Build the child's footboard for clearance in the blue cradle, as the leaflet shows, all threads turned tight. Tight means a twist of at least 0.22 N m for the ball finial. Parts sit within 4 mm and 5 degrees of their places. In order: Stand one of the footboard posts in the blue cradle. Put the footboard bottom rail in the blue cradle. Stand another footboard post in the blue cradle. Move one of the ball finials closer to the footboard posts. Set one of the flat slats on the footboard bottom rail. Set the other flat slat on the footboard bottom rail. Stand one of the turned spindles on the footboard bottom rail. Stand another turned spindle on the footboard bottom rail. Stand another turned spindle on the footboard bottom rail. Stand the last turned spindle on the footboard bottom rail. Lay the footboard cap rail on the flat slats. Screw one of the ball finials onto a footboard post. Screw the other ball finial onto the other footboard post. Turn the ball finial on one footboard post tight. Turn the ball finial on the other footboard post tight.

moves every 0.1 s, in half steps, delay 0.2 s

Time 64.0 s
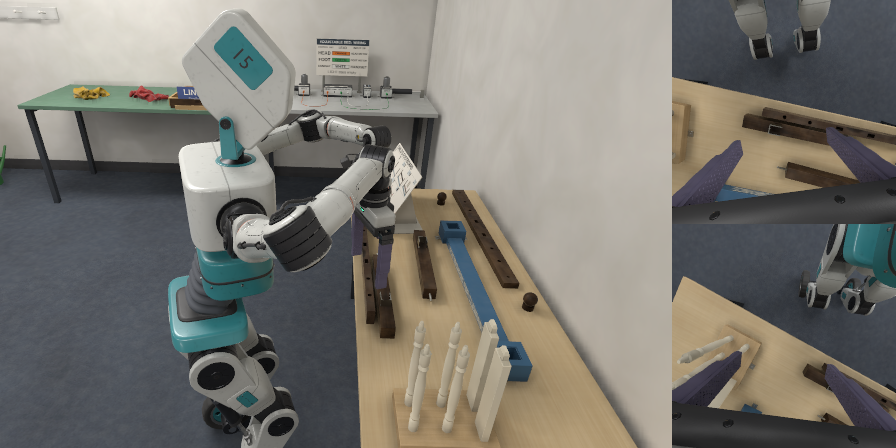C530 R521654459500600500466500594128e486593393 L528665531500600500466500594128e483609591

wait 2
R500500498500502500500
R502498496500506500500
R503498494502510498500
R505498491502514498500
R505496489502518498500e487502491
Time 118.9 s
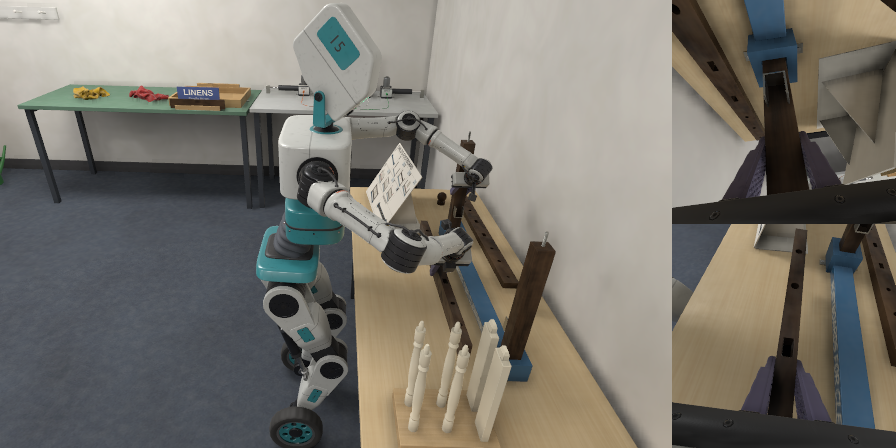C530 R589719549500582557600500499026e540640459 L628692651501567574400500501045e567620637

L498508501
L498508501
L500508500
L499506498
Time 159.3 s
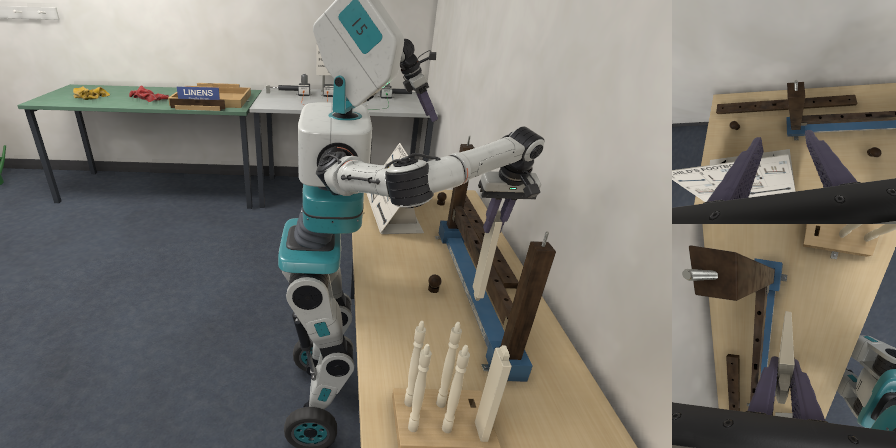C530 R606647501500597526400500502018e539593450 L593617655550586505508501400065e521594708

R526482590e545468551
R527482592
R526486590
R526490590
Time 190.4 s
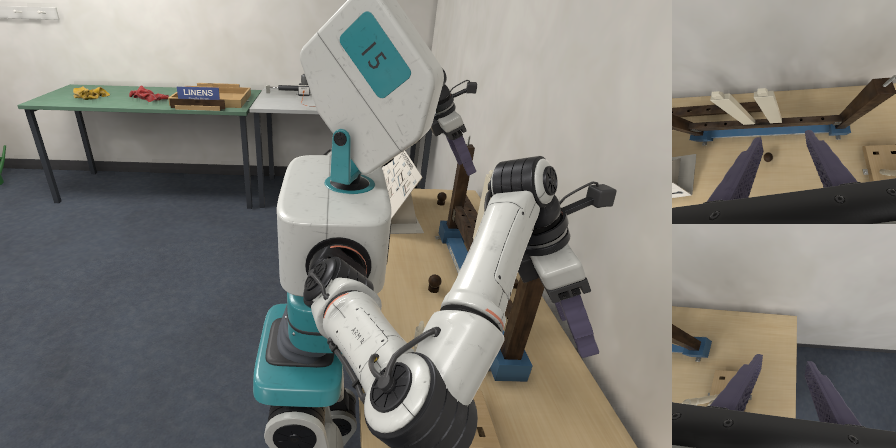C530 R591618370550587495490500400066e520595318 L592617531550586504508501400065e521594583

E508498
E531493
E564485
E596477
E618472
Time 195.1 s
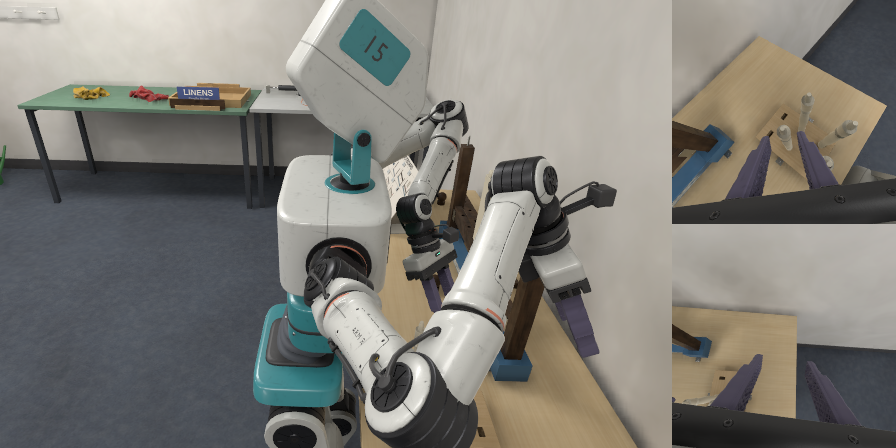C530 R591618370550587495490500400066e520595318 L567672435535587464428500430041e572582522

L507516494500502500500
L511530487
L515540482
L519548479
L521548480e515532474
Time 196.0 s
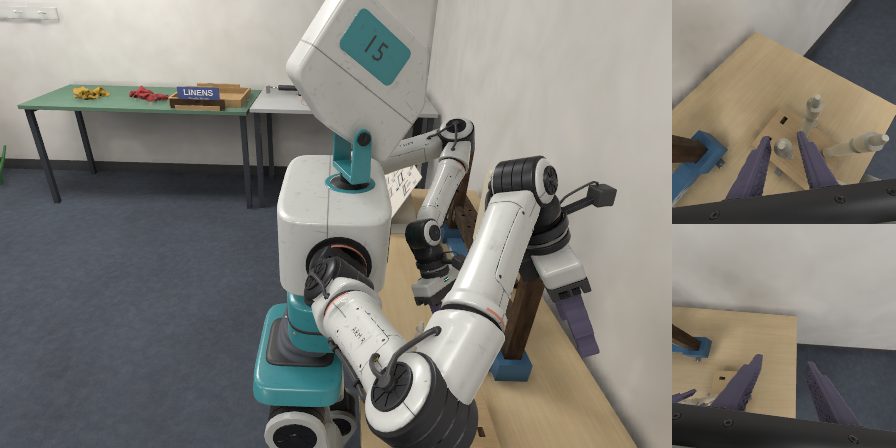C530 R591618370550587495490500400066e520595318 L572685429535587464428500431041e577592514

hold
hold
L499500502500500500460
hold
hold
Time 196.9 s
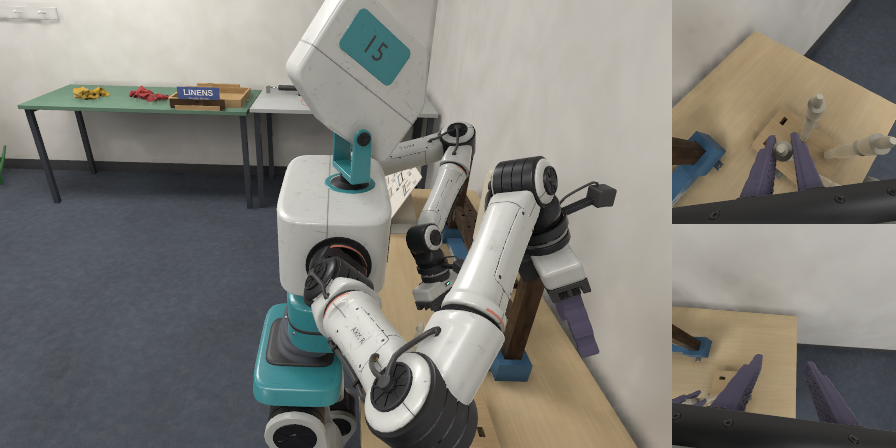C530 R591618370550587495490500400066e520595318 L573687429535587464428500431021e577594514

hold
L500492500
L500482500
L502466501
L504454506500498500500e485466516
L510452523502494501500e482460534
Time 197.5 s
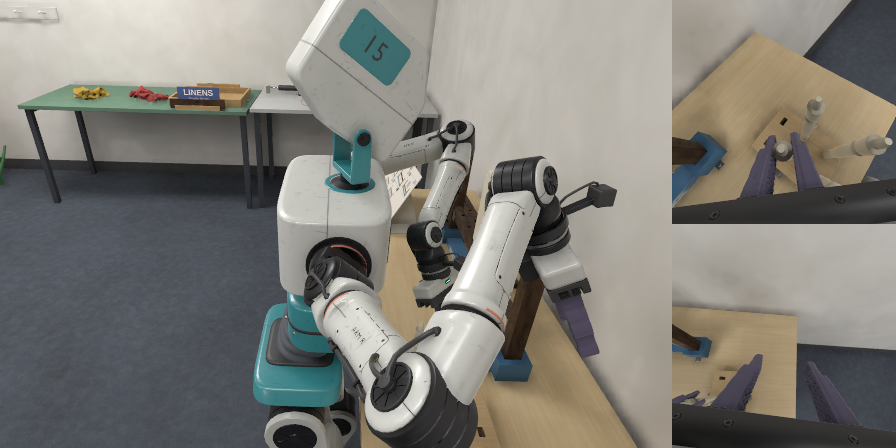C530 R591618370550587495490500400066e520595318 L573684429535587464428500431021e577592514

L517456543501490503500e480466552
L526464566500486504500e474474572
L533470581502482505500
L533476590505480504500
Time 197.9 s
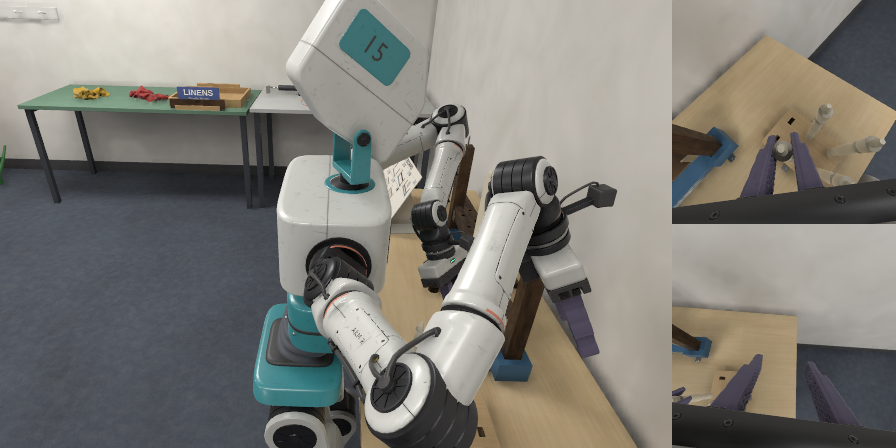C530 R591618370550586495490500400066e520595318 L576674436535587466432499427021e573585522

L534478595505480504500
L533480597505480504500e454494585
L533482597505478504500e450496577
L529482595505478504500e450504573
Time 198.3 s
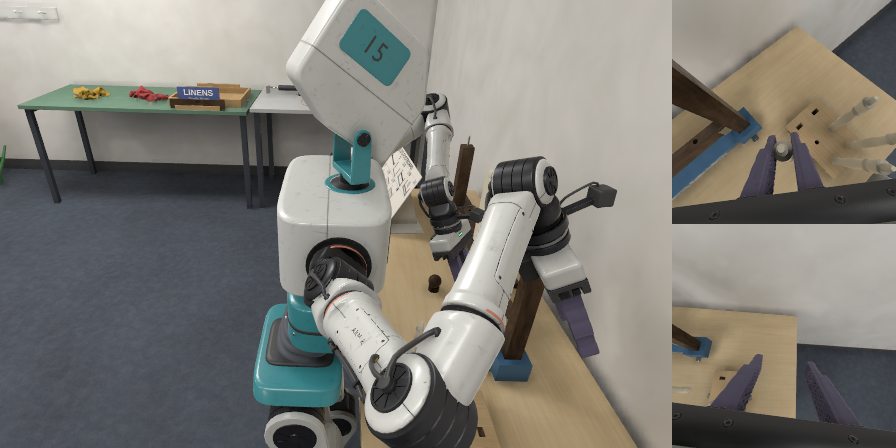C530 R591618370550587495490500400066e520595318 L584668456537589473443499418021e566583542

L527484596507480505500e450510568
L525484596506480502500e446510562
L524484597506478502500
L521484600506478502500
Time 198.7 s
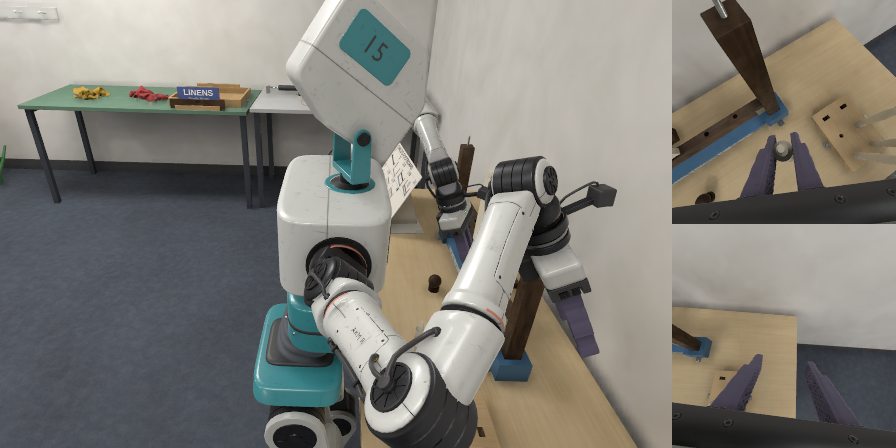C530 R591618370550586495490500400066e520595318 L590665478537591482457500410021e554584560

L519484600506478502500
L516484601506478502500
L515482600506480502500
L511484599504480500500e444530534
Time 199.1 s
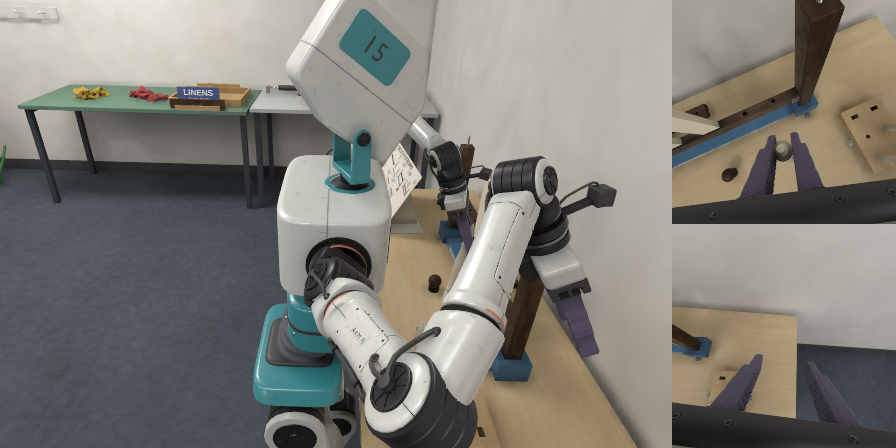C530 R591618370550587495490500400066e520595318 L594661500538592491473502404021e541589573

L509484598504478500500e445528530
L510484596504478500500e451532526
L510484594505480498500
L512484595505480498500
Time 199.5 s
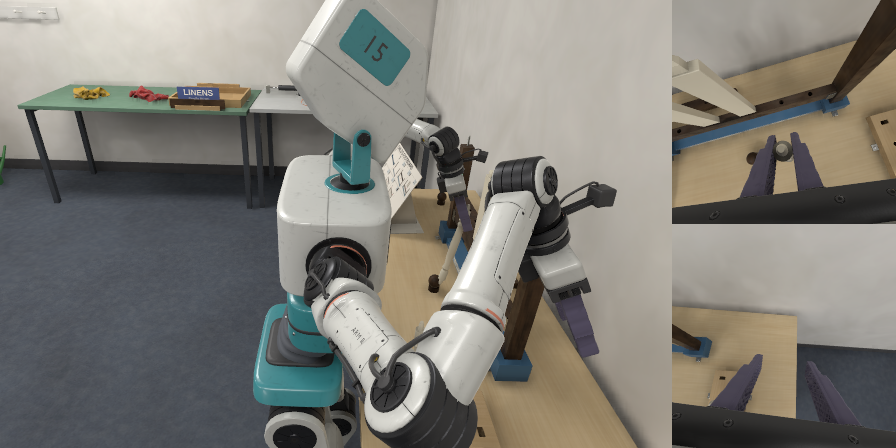C530 R591618370550587495490500400066e520595318 L597657522538592499488504401021e528597582

L513484598503478497500
L517484599503476497500
L519482600503476497500
L523482601503476497500
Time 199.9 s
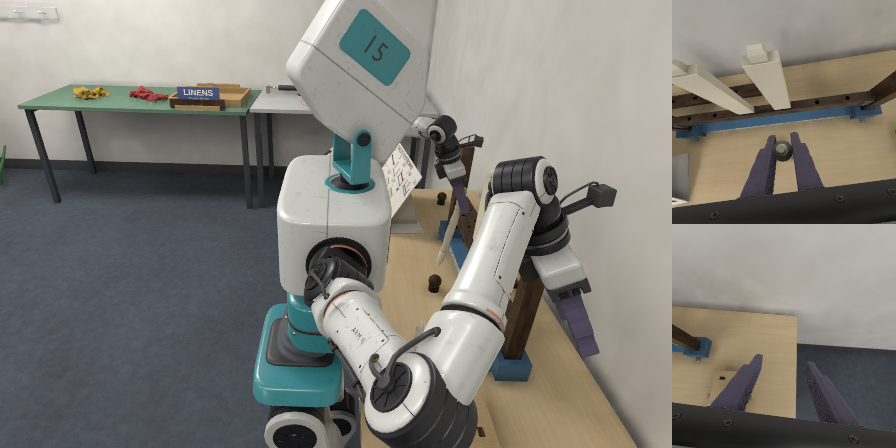C530 R591618370550587495490500400066e520595318 L599654543539592507504506400021e518606586

L525484600504476495500
L529482597502476494500
L534482595502476494500
L536482596502476494500
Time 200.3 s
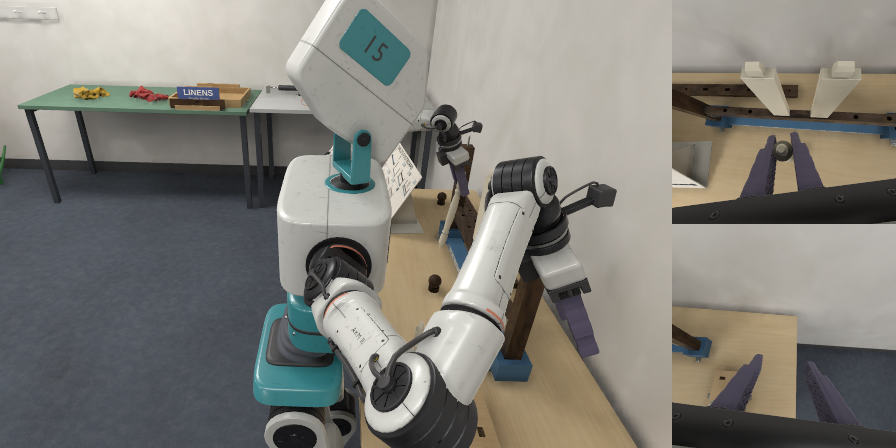C530 R591618370550587495490500400066e520595318 L604651566539591516522507403021e514610588

L538482594500476494500e510480495
L541482593500476494500
L543482594501476492500
L544486590500476494500
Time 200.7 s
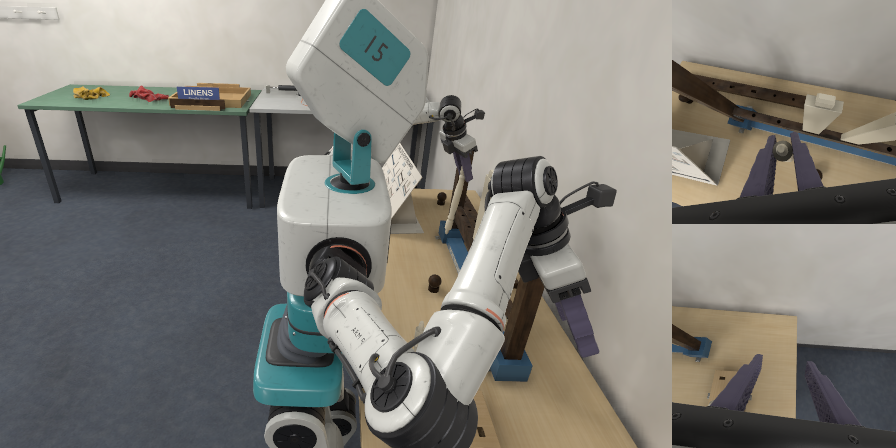C530 R591618370550586495490500400066e520595318 L612647587539589522540505409021e515608587

L545486588500476494500
L546486587502476494500
L546488587503476493500
L545494578501478492500
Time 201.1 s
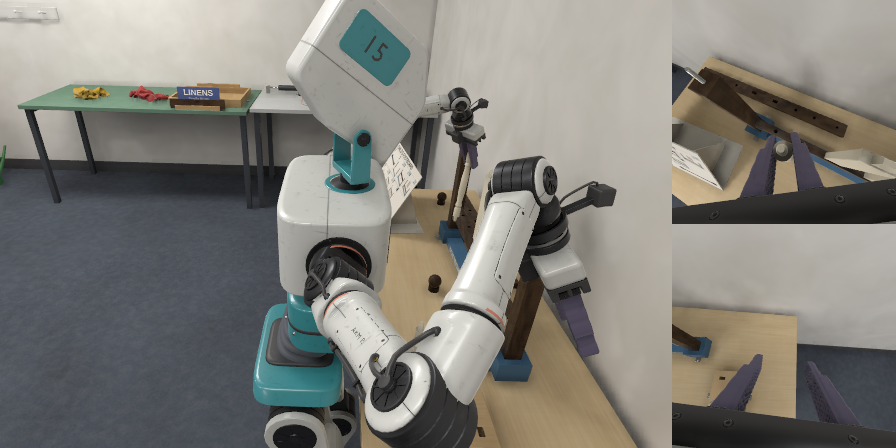C530 R591618370550586495490500400066e520595318 L622644607537588529556503417021e522603585

L541502565500482494500
L528508543501488496500
L515510521
L506508507501498498500
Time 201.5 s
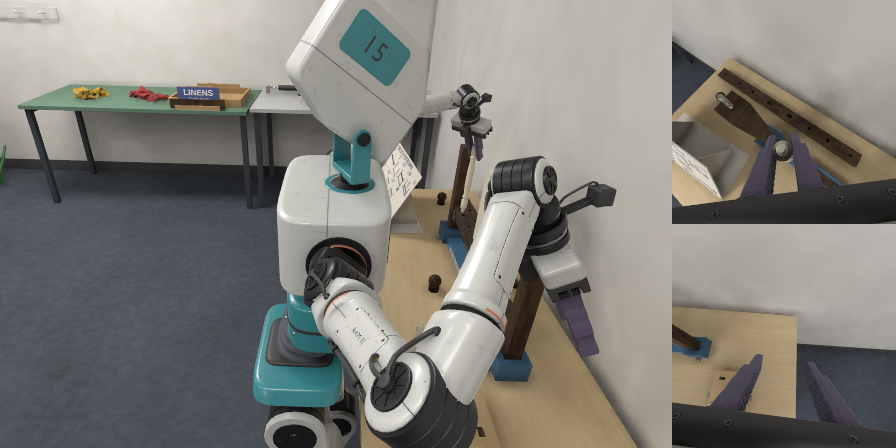C530 R591618370550586495490500400066e520595318 L630644624536587534568500427021e534598580

L504506500
hold
L501500498
hold
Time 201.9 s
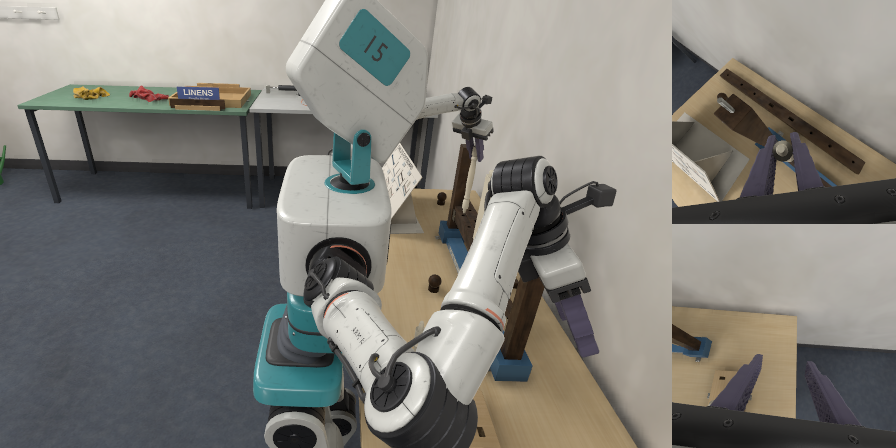C530 R591618370550586495490500400066e520595318 L631646625536587535570500428021e536599579

hold
L500500500
L500504500
L499506502
L497508501
L497510501
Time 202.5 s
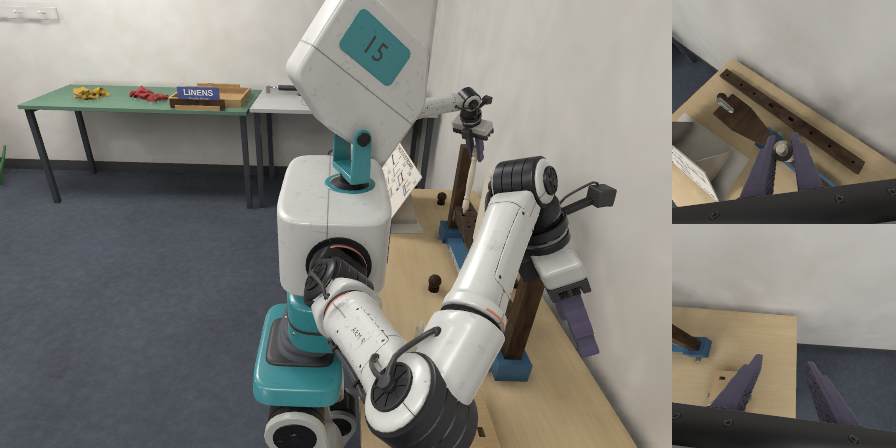C530 R591618370550587495490500400066e520595318 L631646625536587535570500428021e536599579

L499510502
L500510500
L500510500
L500512500
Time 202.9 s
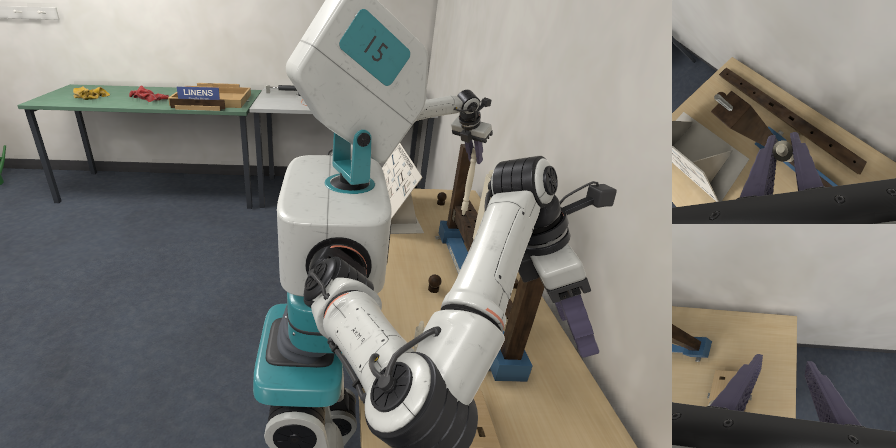C530 R591618370550587495490500400066e520595318 L631648626536587535570500428021e536599579

L500512500
L500510500
L500510500
L500510500
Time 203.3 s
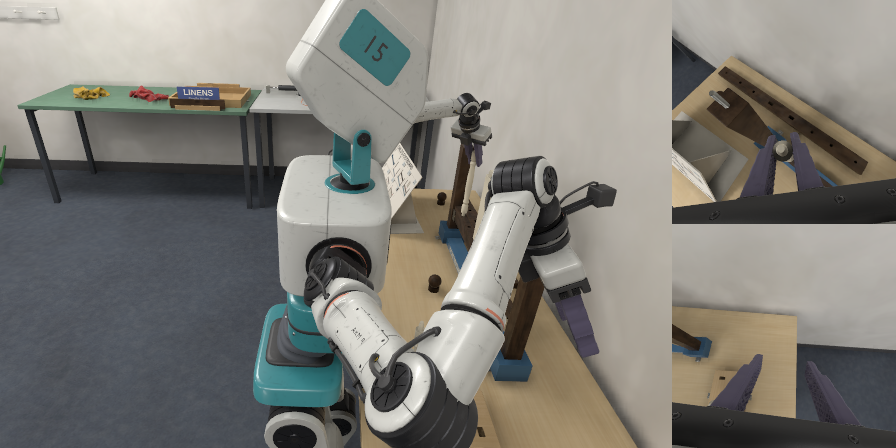C530 R591618370550587495490500400066e520595318 L631651626536587535570500428021e535600580

L500510500
L500510500
L500508500
L498506499
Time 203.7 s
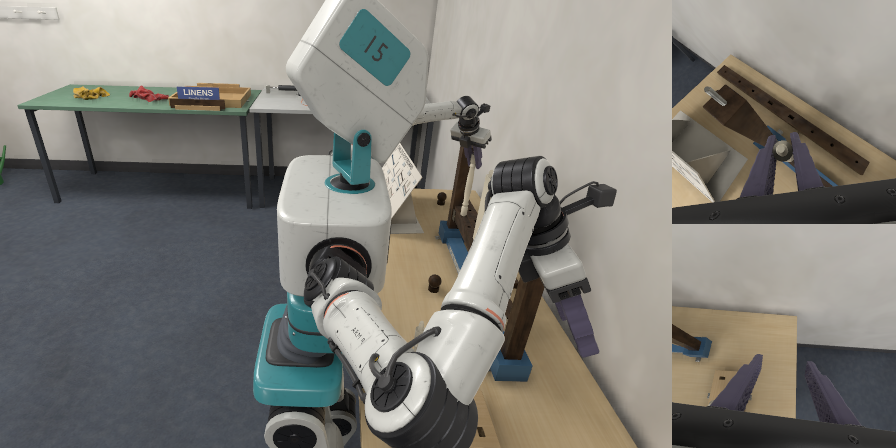C530 R591618370550587495490500400066e520595318 L631653626536587535570500428021e535601580

L499504497
L500504500
hold
hold
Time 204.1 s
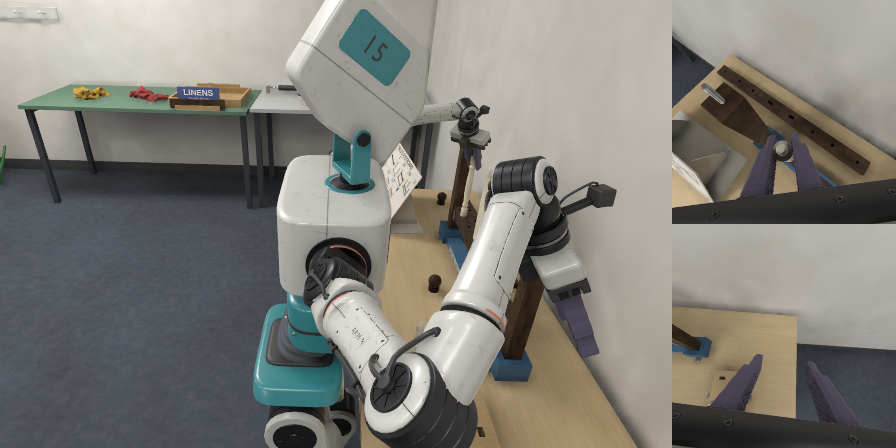C530 R591618369550586495490500400066e520595318 L631654625536586535570500428021e535602580

L500500500
hold
hold
hold
L500500500500500500520
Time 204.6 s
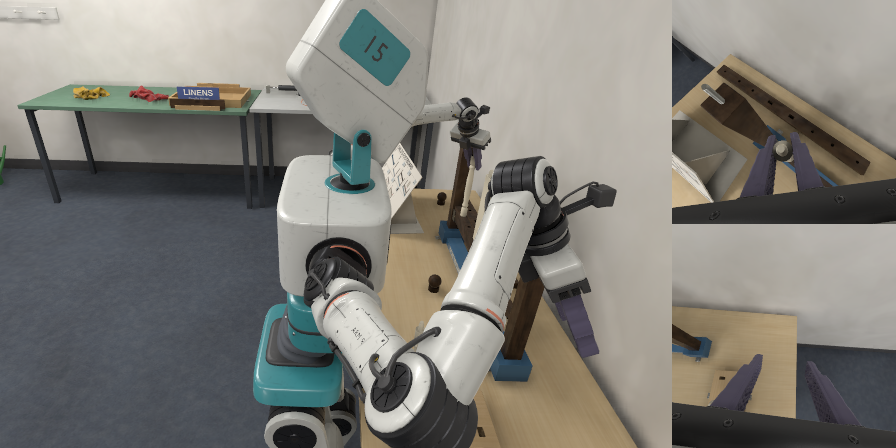C530 R591618370550587495490500400066e520595318 L631654626536587535570500428021e535602580

hold
hold
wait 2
L497494497
L491482490
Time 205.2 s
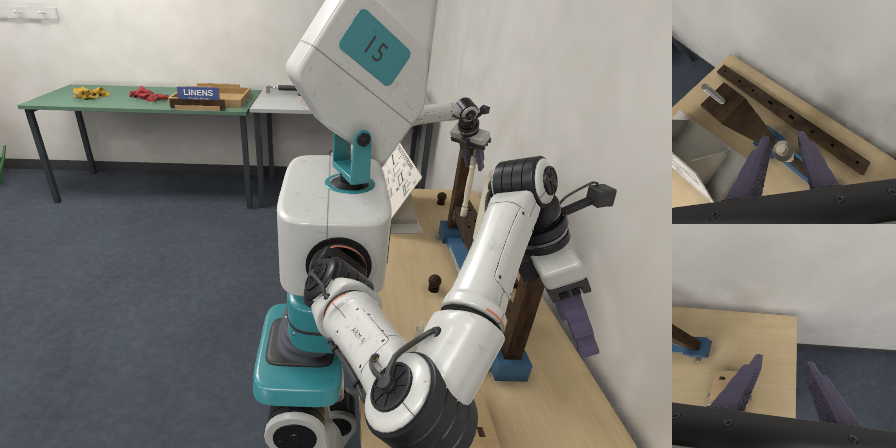C530 R591618370550587495490500400066e520595318 L631654626536587535570500428041e535602580

L483462483
L475444477
L471438465499504502500
L467442453499510502500
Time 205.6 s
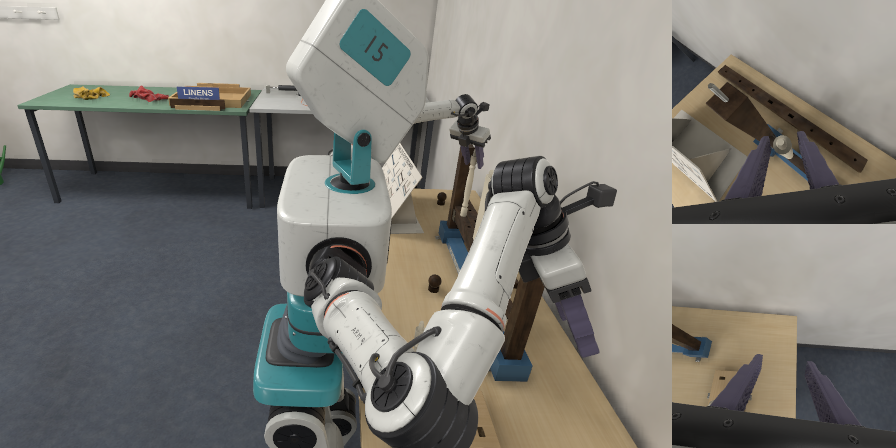C530 R591618370550587495490500400066e520595318 L629650624536586535570500428041e532601581

L466454437501518503500
L463470423500526504500
L464482415500530504500
L464492411499532504500
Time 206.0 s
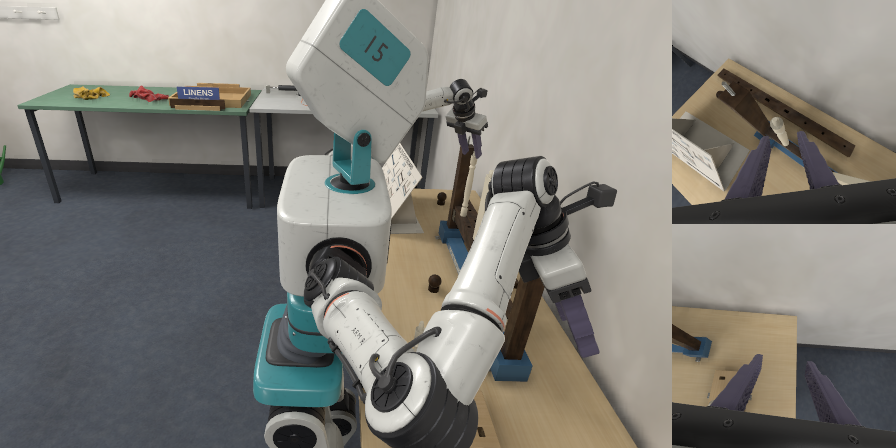C530 R591618370550587495490500400066e520595318 L622637613538587533564501423041e525601584

L467496410499534504500
L468498410500534506500
L470502407498534506500
L471502403498536506500
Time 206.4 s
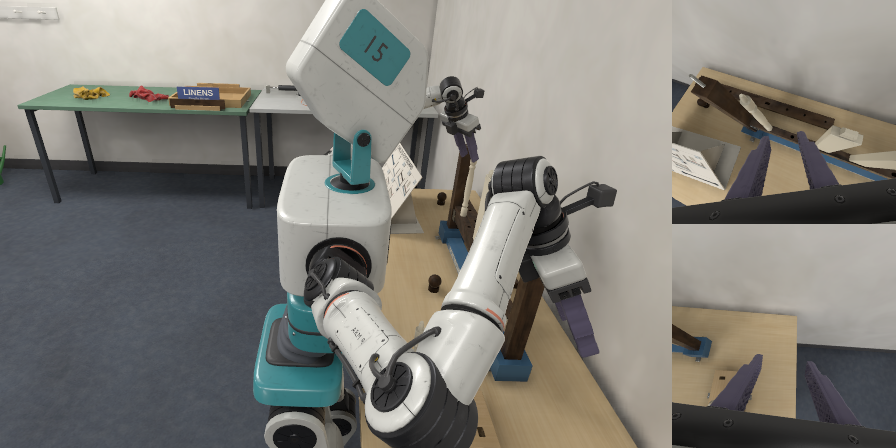C530 R591618370550587495490500400066e520595318 L614634594543587523544502410041e517606587

L471504403498536506500
L471508403498536506500
L472510401499536504500
L472510401497534503500e494496500
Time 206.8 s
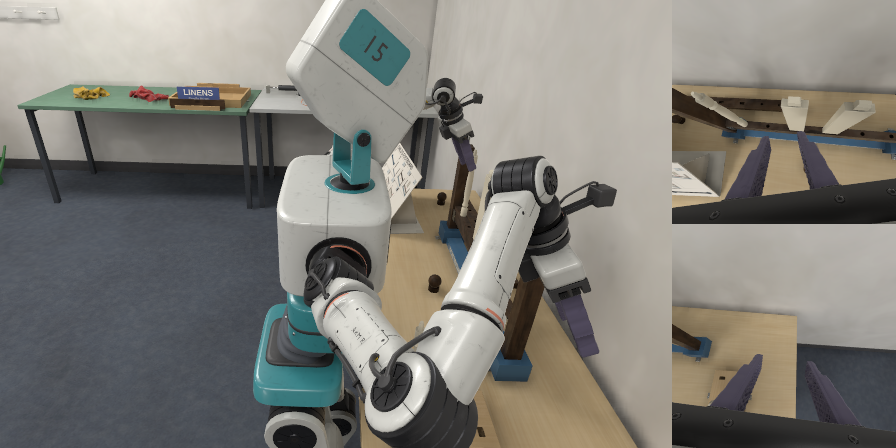C530 R591618370550587495490500400066e520595318 L607634573545588512519504402041e514608588

L473512404496534505500
L477512405496534505500
L476516403497532503500
L477516401497532503500
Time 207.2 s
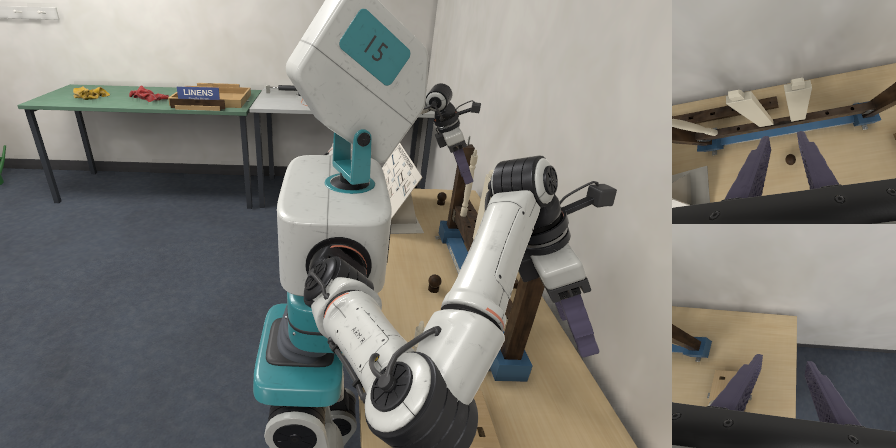C530 R591618370550587495490500400066e520595318 L601636552545589500493503400041e513608588

L477516401497534503500
L477518399497534503500e520474493
L477520401497534503500e523470490
L476518403496534500500e527472487
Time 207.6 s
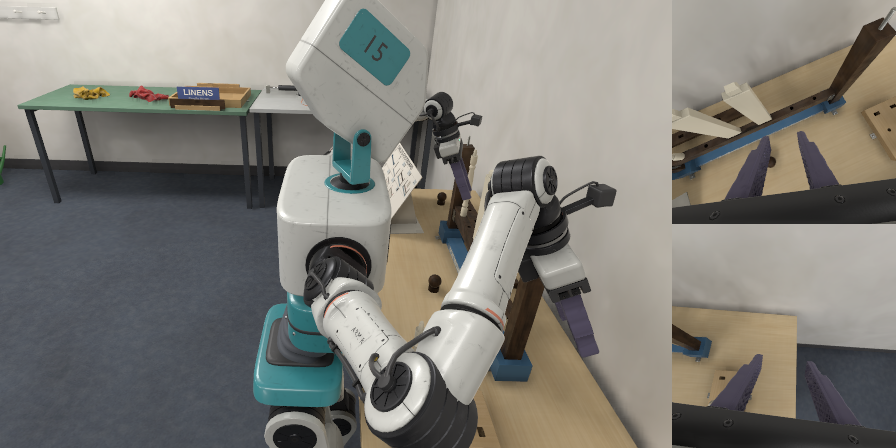C530 R591618370550587495490500400066e520595318 L596639530541590488468502405041e517605587

L476520403495534502500
L473522404495532502500
L473524404496534500500
L472524401496534500500
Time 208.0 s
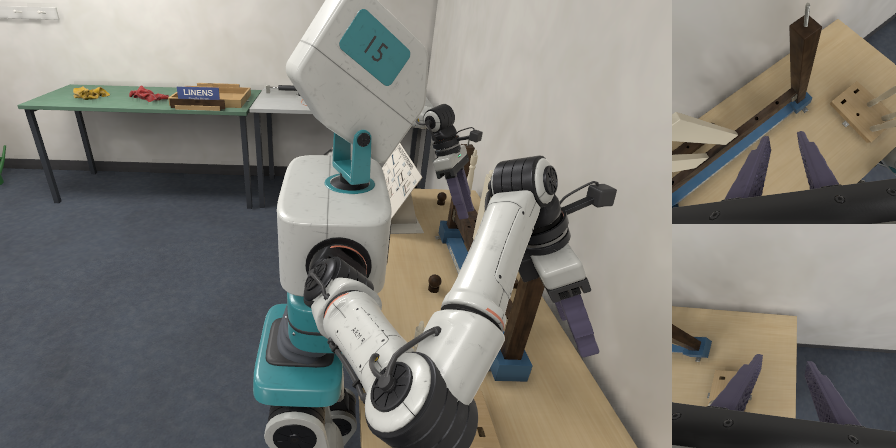C530 R591618370550586495490500400066e520595318 L590644508535591476445499417041e523598584

L470524402496534500500e549466468
L467524403496534500500e551466464
L464524406494536500500e551476464
L462526410494536500500
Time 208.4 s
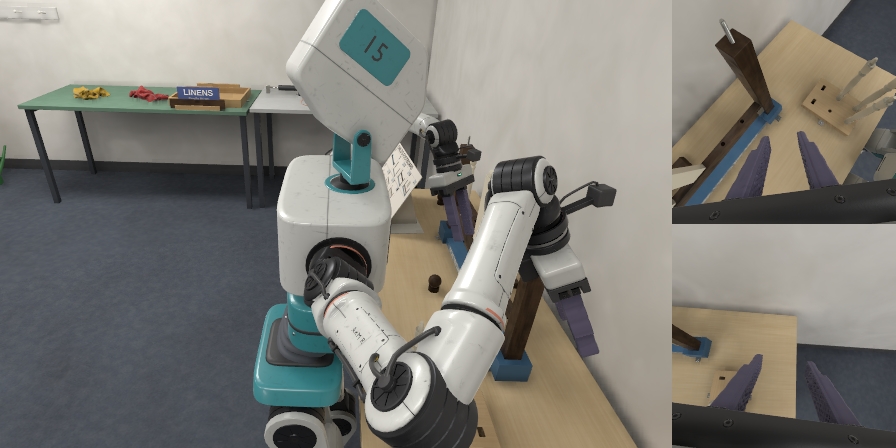C530 R591618370550587495490500400066e520595318 L584649487527590466426497433041e534591577

L458526415494534498500
L456524420494532498500
L452524425494532498500
L448524430495534496500
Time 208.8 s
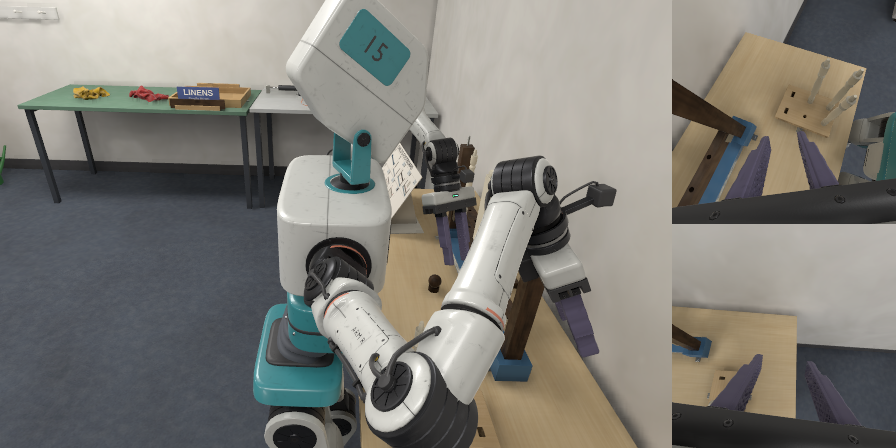C530 R591618370550587495490500400066e520595318 L575655467517589458411496455041e546586568

L443526432495534496500e545490445
L439528435496532499500e545490440
L439532442497530497500e544498438
L443536448495528496500e540504436
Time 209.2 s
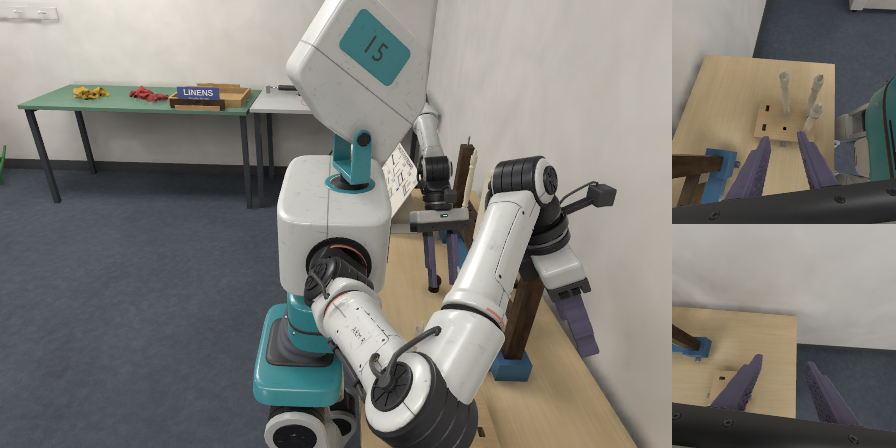C530 R591618370550587495490500400066e520595318 L563661451508588452402497480041e557584556

L457534457496520499500
L473532470498512499500
L488522482
L498512493
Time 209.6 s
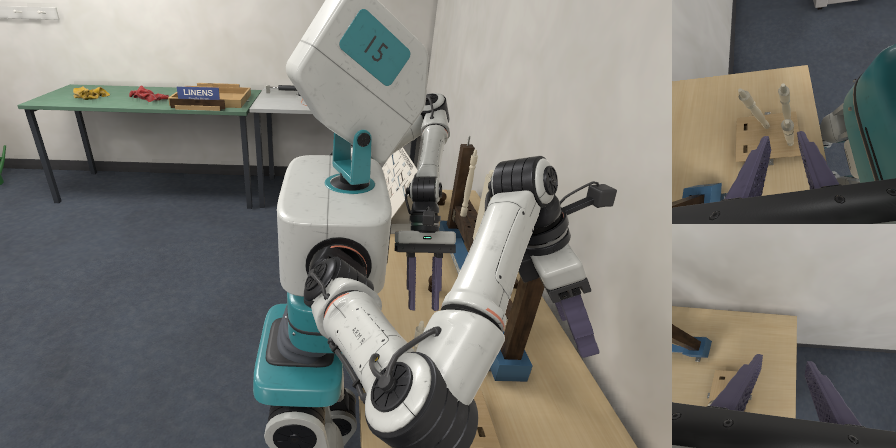C530 R591618370550587495490500400066e520595318 L551668440500587450400499500041e566583542

L501506496
hold
L500500500
hold
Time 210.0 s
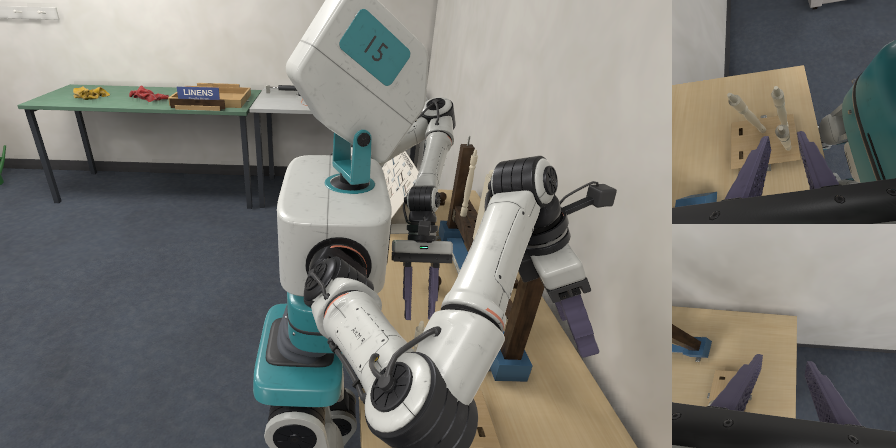C530 R591618370550587495490500400066e520595318 L549672437499587450400499502041e569585538

hold
L501504498
L503512493
L501526486501500498500
L502538479
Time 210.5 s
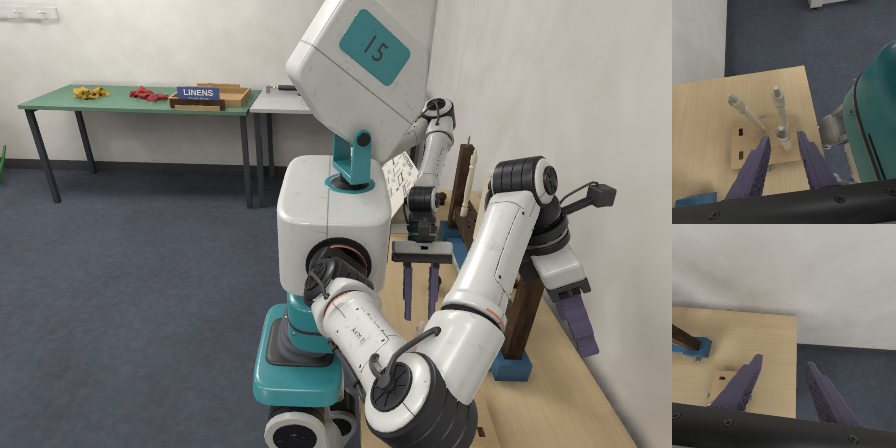C530 R591618370550587495490500400066e520595318 L550672437499586450400500502041e569585538

L501546475
L501550470e525534454
L499542476
L500528483
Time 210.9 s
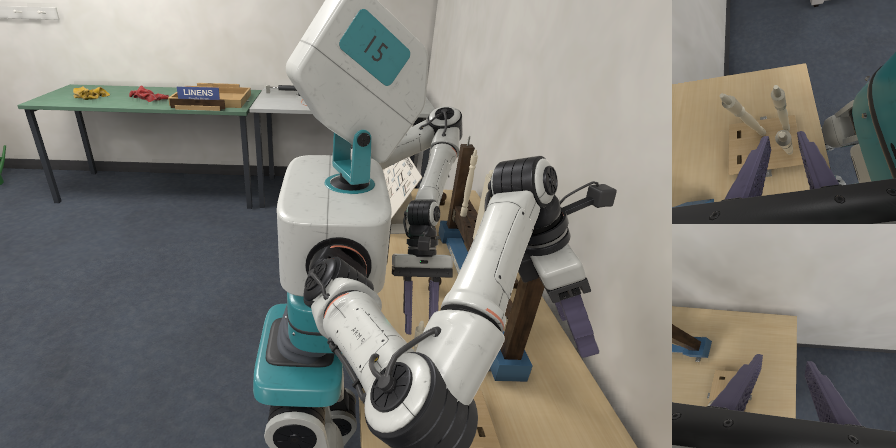C530 R591618370550587495490500400066e520595318 L550680432499587450400500502041e574590530

L501516492
hold
hold
L500498500500500500460
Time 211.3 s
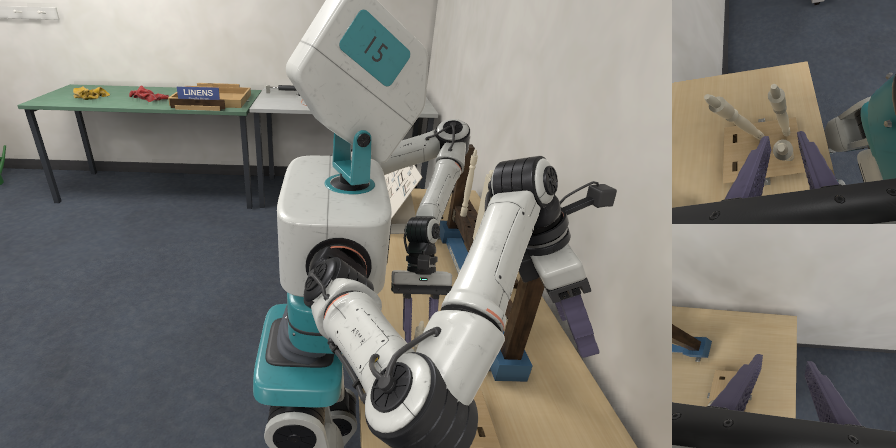C530 R591618370550587495490500400066e520595318 L550687428499587450400500502041e577596524

hold
hold
hold
hold
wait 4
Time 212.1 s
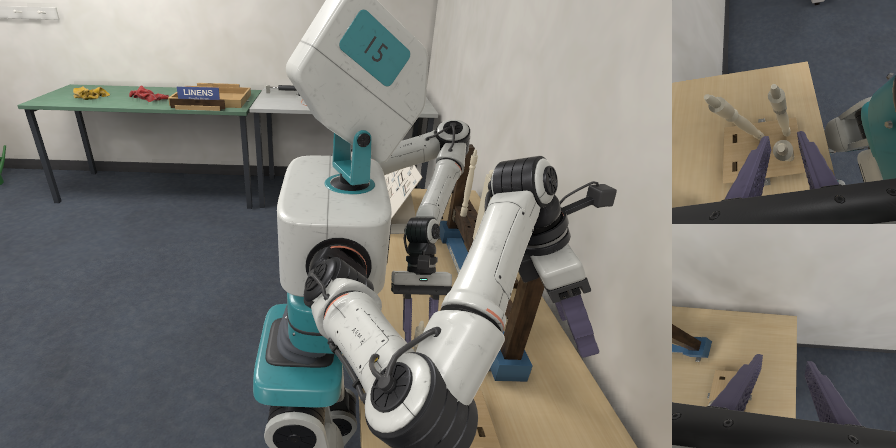C530 R591618370550587495490500400066e520595318 L550687428499587450400500502040e577596524

hold
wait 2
L500492500
L500482500
L500468500
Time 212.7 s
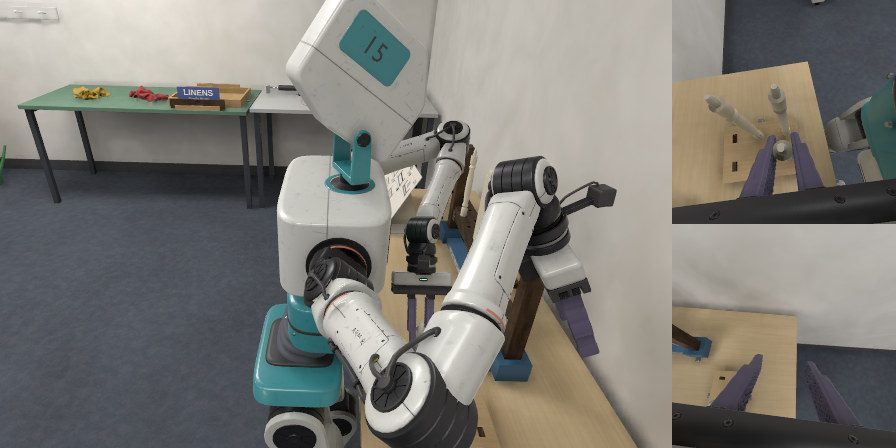C530 R591618370550587495490500400066e520595318 L550687428499587450400500502022e577596524

L503456503e484460513
L513448511e478456530
L525448523e473464547
L541450538
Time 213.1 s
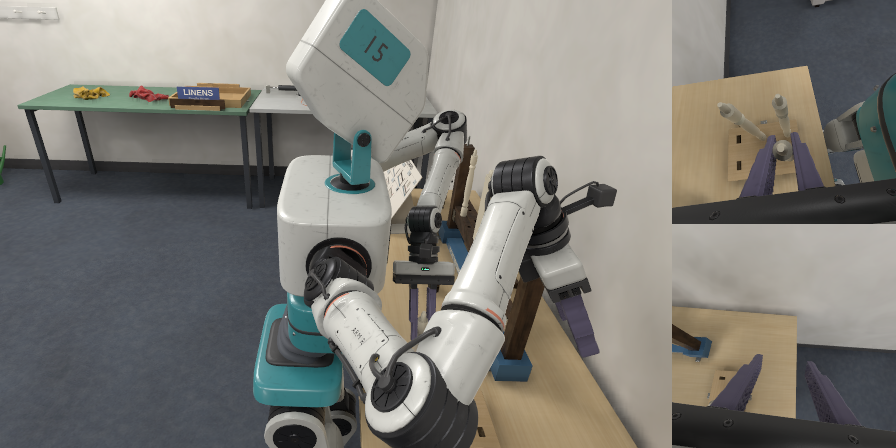C530 R591618370550586495490500400066e520595318 L550679429499587450400500502022e575590526

L554454549501500503500
L561458554
L562462556
L559466557502498501500
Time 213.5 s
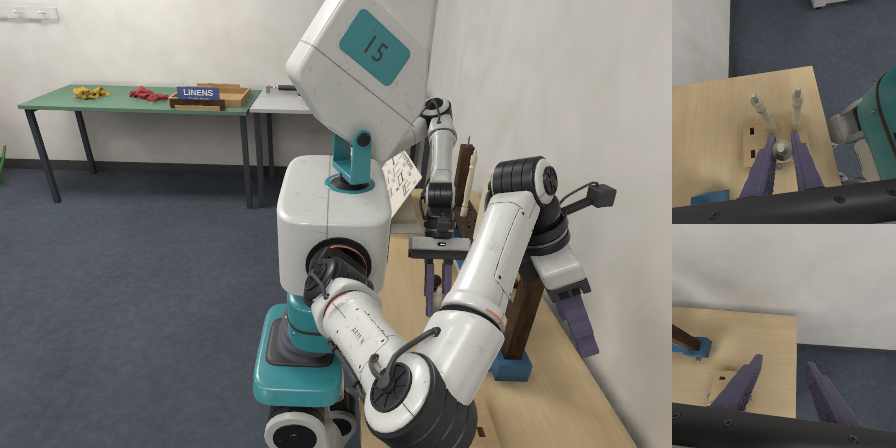C530 R591618370550586495490500400066e520595318 L560668438499587450400499501022e568585540

L559464557
L560462560502500501500
L560462562
L560462562
